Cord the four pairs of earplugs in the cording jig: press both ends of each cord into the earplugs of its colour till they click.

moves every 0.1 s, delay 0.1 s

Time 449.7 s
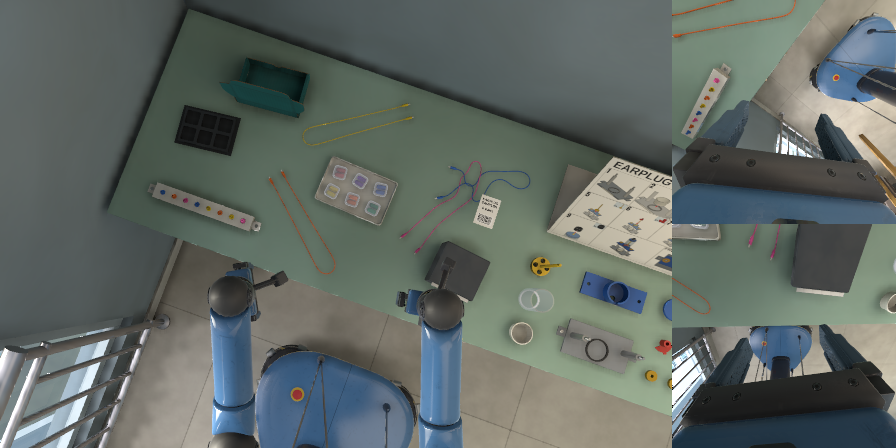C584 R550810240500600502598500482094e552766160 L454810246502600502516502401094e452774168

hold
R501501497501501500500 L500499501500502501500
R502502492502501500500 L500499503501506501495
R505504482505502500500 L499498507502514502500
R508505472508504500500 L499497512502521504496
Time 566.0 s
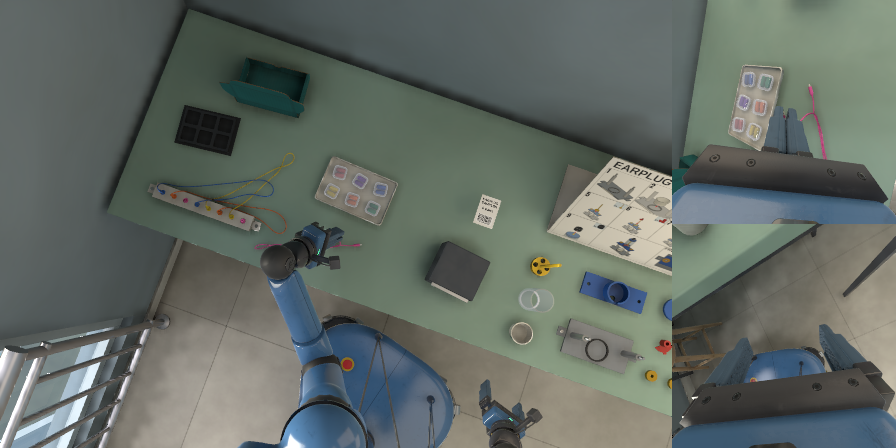C584 R611868177522587544581510441094e563819080 L502838282555576535470557424005e494835197

L454500508520517521500
L454500508519518522500
L453501507518518523500
L453501506517518524500
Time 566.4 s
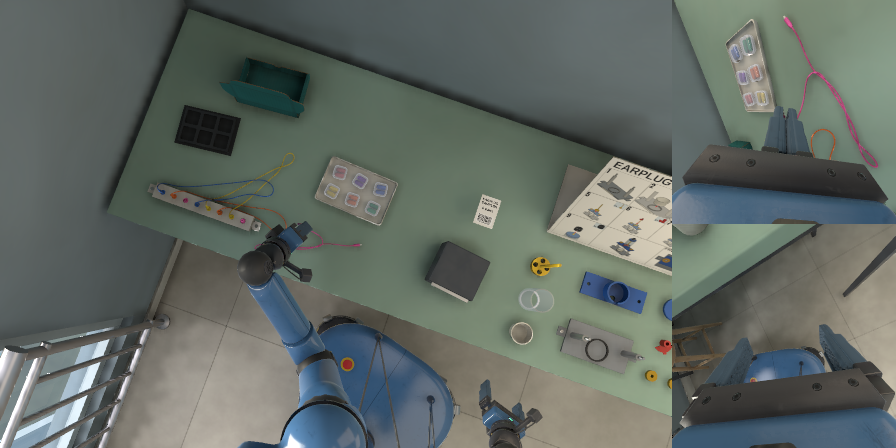C584 R611868177522587544581510441094e563819080 L481838285541579546434560455005e491835200

L453499505516518524500
L453499505515518525500
L453499505514517526500
L455499504513517526500
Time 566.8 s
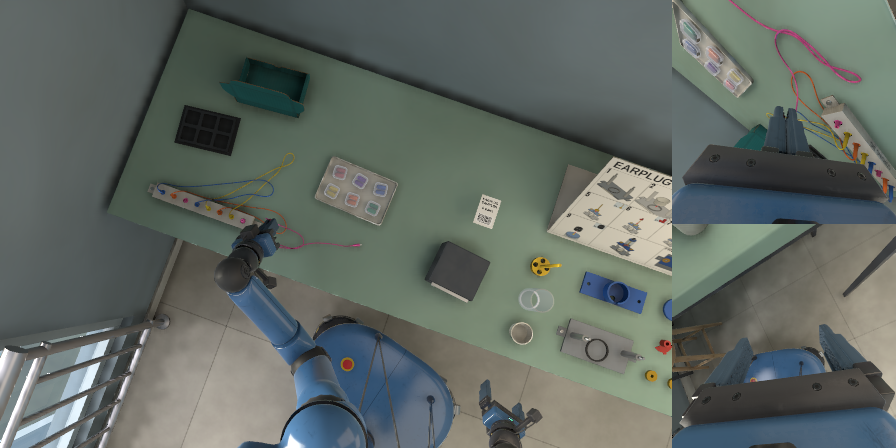C584 R611868177522587544581510441094e563819080 L460838288525579556408537490005e487834201

L460502503511516523500
L467505502508512520500
L477509501505508514500
L487512501503505508500
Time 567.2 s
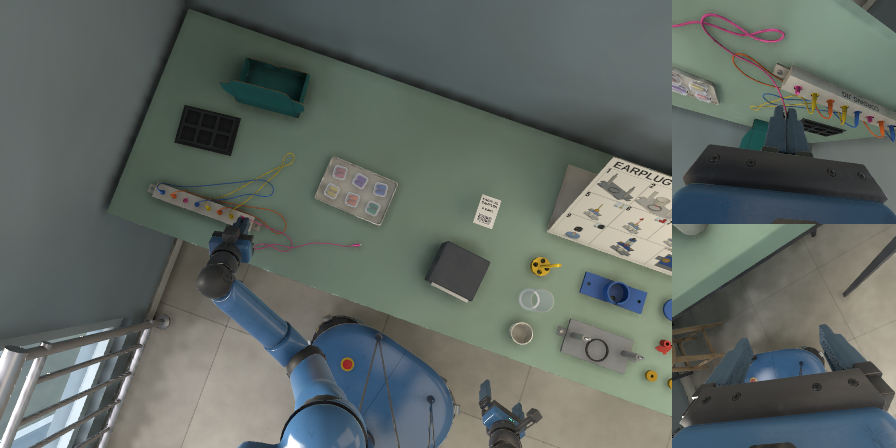C584 R611868177522587544581510441094e563819080 L445839289514576563401508512005e485834201

L495511501502502504500
L499508500
hold
hold
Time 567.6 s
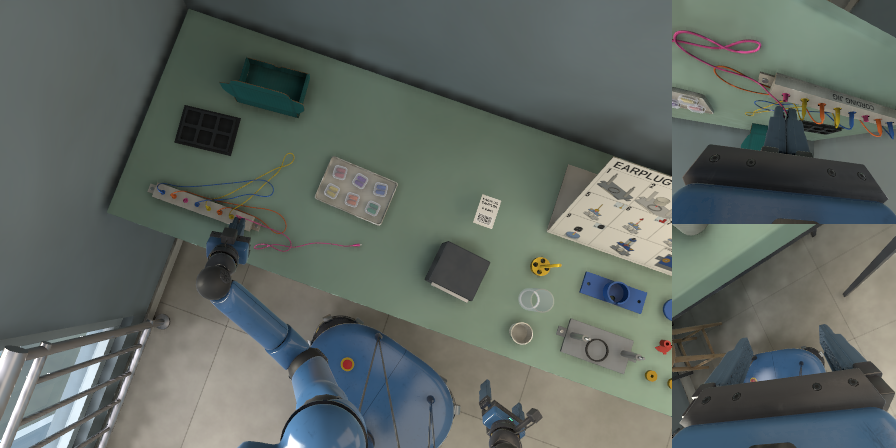C584 R611868177522587544580510441094e563819080 L441844289511575565401500517005e486834200

hold
L501502500
L501505500
L500508500
L500509499
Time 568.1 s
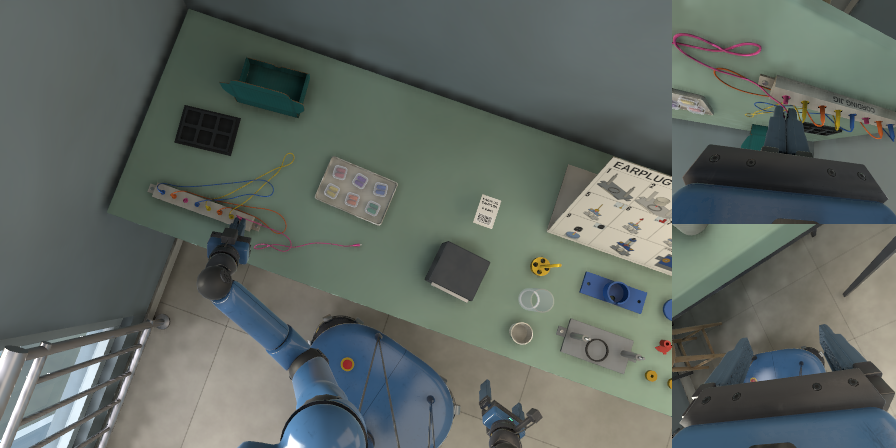C584 R611868177522587544581510441094e563819080 L442845289511575565401500517005e486834199

L500510499
L500509499
L500509499
L500512499
